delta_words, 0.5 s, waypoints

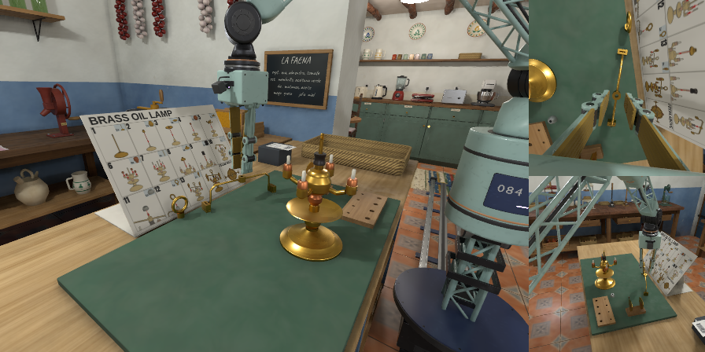R -57 222 693, 0 100 0, -62 0 79, 36. Camera 355, 1 35 94, 100 -3 0

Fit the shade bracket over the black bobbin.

R right 1 down 34 tipaway 0
